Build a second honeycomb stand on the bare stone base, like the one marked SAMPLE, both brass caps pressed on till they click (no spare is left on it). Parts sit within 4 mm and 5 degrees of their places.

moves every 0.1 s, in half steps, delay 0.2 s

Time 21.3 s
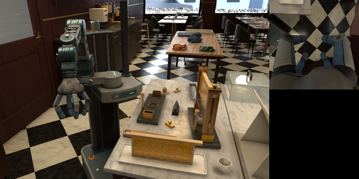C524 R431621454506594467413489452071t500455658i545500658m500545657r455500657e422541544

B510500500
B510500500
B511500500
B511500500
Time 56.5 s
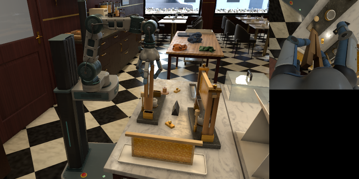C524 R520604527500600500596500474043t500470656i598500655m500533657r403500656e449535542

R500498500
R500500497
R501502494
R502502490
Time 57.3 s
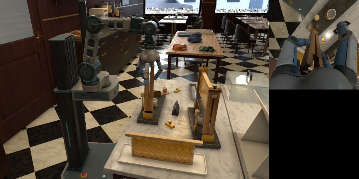C524 R520605525500600500596500474043t500470656i598500655m500533657r403500656e449535542

R501510502t500520491m500465481
R500510500
R500510500
R500512503
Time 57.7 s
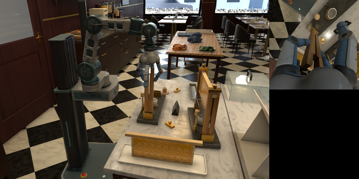C524 R520607525500600500596500474043t500470656i598500655m500533657r403500656e450535541

R501510504
R499510506
R499510506
R499510506
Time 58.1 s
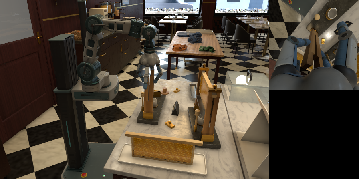C524 R520610525500600500596500474043t500470656i598500655m500533657r403500656e450536541

R501508504
R501508504
R499510506
R499510506
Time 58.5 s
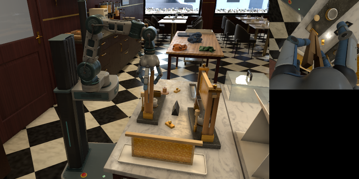C524 R520612526500600500596500474043t500470656i598500655m500533657r403500656e450536542

R498510504
R498510501
R500510500
R500508500
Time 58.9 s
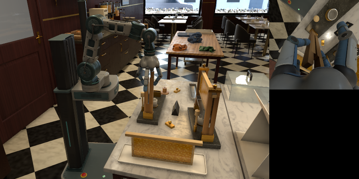C524 R520614527500600500596500474043t500470656i598500655m500533657r403500656e450536542

R500508500
R500510500
R500510500
R500510500
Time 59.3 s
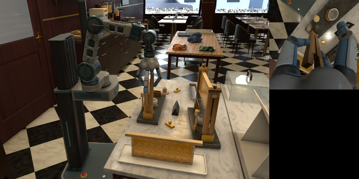C524 R520616527501600500596500474043t500470656i598500655m500533657r403500656e450536542

hold
R500500500
hold
hold
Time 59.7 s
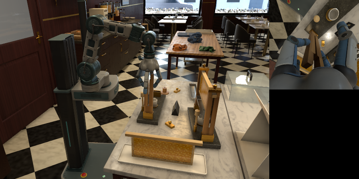C524 R520618527501600500596499474043t500470657i598500655m500532657r403500656e451536542

R500500500
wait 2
Rt500518493m500468484
Rt500508497m500485494
Rt500499500m500501500
Rt500498500m500503500
Rt500496500m500504500
Rt500490500i510500495m500509500r490500495
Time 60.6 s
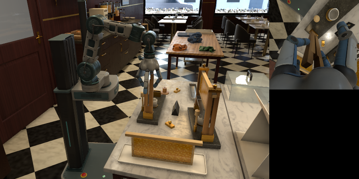C524 R520617527500600500596500474046t500468657i598500655m500534657r403500656e451536542

Rt500490500i514500492r485500491
Rt500494500i519500489m500505500r482500489
Ri516500489r486500490
Ri512500491r488500491
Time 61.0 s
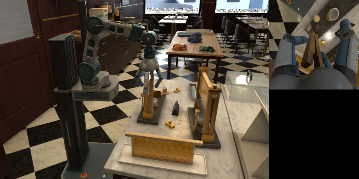C524 R520617527500600500596500474064t500458657i608500650m500542657r392500650e451536541

Ri507500494m500500501r492500493
Rr494500495
Ri502500498
hold
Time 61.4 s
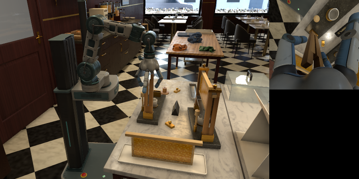C524 R520617527501600500596500474065t500458657i622500640m500543657r378500640e451536541

R500492500i501500499m500497499
R500464500t500504499i499500501m500492498r502500501
R500432500t500501501i501500499m500499500r501500500
R502412499t500500501r500500499
R505404496499502498500i501500499
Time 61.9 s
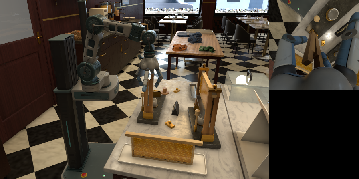C524 R520614527501600500596499474062t500459657i623500639m500540657r376500638e450536542

R513410487498506494500m500502500r500500501
R519424479497510487500r501500502
R519444473496516480500r500500501
R521460472495520473500r499500499
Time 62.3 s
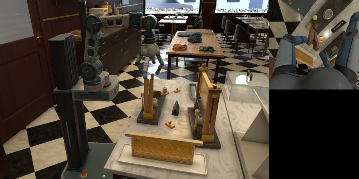C524 R521595526503600499596497472063t500459658i624500638m500541657r377500638e449534542

R527468467495524473500
R530472462498524476500
R532478463500520479500
R524484469500516482500
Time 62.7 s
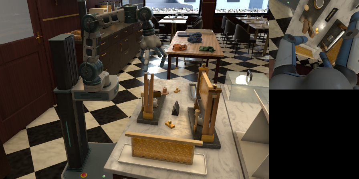C524 R526585520520598495589480459063t500459658i624500638m500541657r376500638e445534542

R513490484
R505496496499502496500
hold
hold
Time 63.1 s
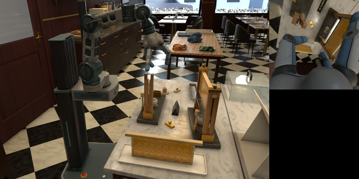C524 R531582513530595492581470449063t500459658i624500638m500541657r376500638e445534541

hold
B502500504
B508500513
B516500526
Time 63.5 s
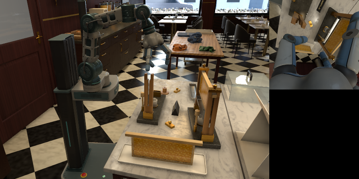C524 R532582513531595492581469450063t500459658i624500638m500541657r376500638e445534542

B523501537
R504502502 B530501546
B535501553
B539502561
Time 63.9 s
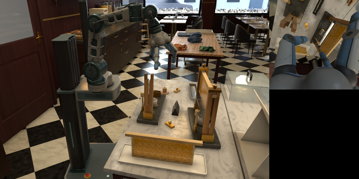C524 R543582522532595494584469456063t500459658i624500638m500541657r376500638e454534543

R501500502 B543503570
B545503573
B546503574
R498500501 B545503574
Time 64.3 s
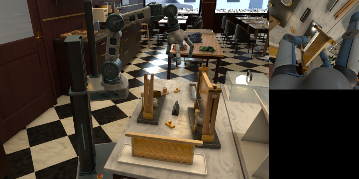C524 R571582546532595501591469473063t500459658i624500638m500541657r376500638e479534550

B544503572
B541503567
B537502560
B532502551
